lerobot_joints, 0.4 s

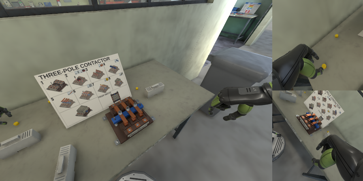R joints 129 88 -111 125 118 -71 -27, 335 -275 213, 0 0 -100, 43 90 0, 18, tips 15 24 124, 15 70 125, 6 44 74, -10 40 66, -21 39 60. L joints 69 103 -93 67 135 -41 -30, 315 707 61, 10 -21 -97, -92 -39 -1, 17, tips 15 -25 124, 15 -70 125, 6 -43 74, -10 -41 66, -21 -39 60. Torso joints 412. Base. Camera 102 9 535, 72 7 -69, 9 -100 0
{"right_j1.pos": 128.8, "right_j2.pos": 88.1, "right_j3.pos": -110.7, "right_j4.pos": 124.8, "right_j5.pos": 118.1, "right_j6.pos": -70.6, "right_j7.pos": -27.1, "right_grip.pos": 19, "right_thumb_x.pos": 14.9, "right_thumb_y.pos": 23.7, "right_thumb_z.pos": 124.2, "right_index_x.pos": 15.1, "right_index_y.pos": 70.3, "right_index_z.pos": 125.5, "right_middle_x.pos": 6.0, "right_middle_y.pos": 43.8, "right_middle_z.pos": 74.5, "right_ring_x.pos": -9.8, "right_ring_y.pos": 40.2, "right_ring_z.pos": 66.1, "right_little_x.pos": -21.0, "right_little_y.pos": 38.7, "right_little_z.pos": 59.9, "left_j1.pos": 69.4, "left_j2.pos": 103.5, "left_j3.pos": -92.8, "left_j4.pos": 67.4, "left_j5.pos": 135.4, "left_j6.pos": -40.8, "left_j7.pos": -30.0, "left_grip.pos": 18, "left_thumb_x.pos": 14.7, "left_thumb_y.pos": -24.6, "left_thumb_z.pos": 123.8, "left_index_x.pos": 14.9, "left_index_y.pos": -70.0, "left_index_z.pos": 125.2, "left_middle_x.pos": 6.2, "left_middle_y.pos": -43.0, "left_middle_z.pos": 73.9, "left_ring_x.pos": -10.0, "left_ring_y.pos": -40.7, "left_ring_z.pos": 65.9, "left_little_x.pos": -21.5, "left_little_y.pos": -38.7, "left_little_z.pos": 59.9, "t1.pos": 411.7, "forward.pos": 0.0, "left.pos": 0.0, "turn_left.pos": 0.0}

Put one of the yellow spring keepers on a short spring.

{"right_j1.pos": 128.8, "right_j2.pos": 88.1, "right_j3.pos": -110.7, "right_j4.pos": 124.8, "right_j5.pos": 118.1, "right_j6.pos": -70.6, "right_j7.pos": -27.1, "right_grip.pos": 19, "right_thumb_x.pos": 15.0, "right_thumb_y.pos": 23.6, "right_thumb_z.pos": 124.2, "right_index_x.pos": 14.8, "right_index_y.pos": 69.6, "right_index_z.pos": 125.3, "right_middle_x.pos": 5.7, "right_middle_y.pos": 44.0, "right_middle_z.pos": 74.1, "right_ring_x.pos": -9.8, "right_ring_y.pos": 40.3, "right_ring_z.pos": 66.1, "right_little_x.pos": -20.7, "right_little_y.pos": 38.6, "right_little_z.pos": 60.0, "left_j1.pos": 69.2, "left_j2.pos": 103.5, "left_j3.pos": -92.7, "left_j4.pos": 67.9, "left_j5.pos": 135.1, "left_j6.pos": -40.5, "left_j7.pos": -29.6, "left_grip.pos": 18, "left_thumb_x.pos": 14.5, "left_thumb_y.pos": -24.7, "left_thumb_z.pos": 123.8, "left_index_x.pos": 15.2, "left_index_y.pos": -68.9, "left_index_z.pos": 125.2, "left_middle_x.pos": 6.3, "left_middle_y.pos": -43.3, "left_middle_z.pos": 73.4, "left_ring_x.pos": -10.1, "left_ring_y.pos": -40.7, "left_ring_z.pos": 65.8, "left_little_x.pos": -21.2, "left_little_y.pos": -38.7, "left_little_z.pos": 60.0, "t1.pos": 411.7, "forward.pos": 0.1, "left.pos": 0.3, "turn_left.pos": 0.0}
